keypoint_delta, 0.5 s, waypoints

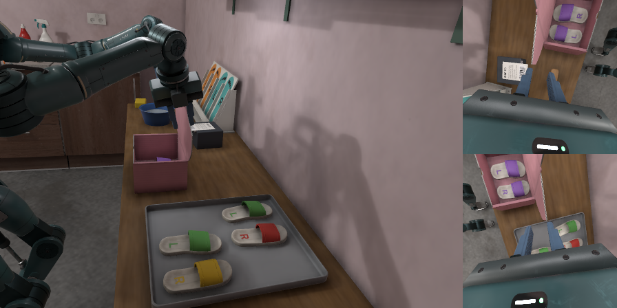R -101 261 749, 11 92 38, 94 -22 25, 30. L -215 263 1148, 29 92 -27, -94 22 -26, 30. Base. Camera 517, 3 41 91, 100 -8 0

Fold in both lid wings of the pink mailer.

R541529522458497488461516489 L551527500456497491459517491 B500500500
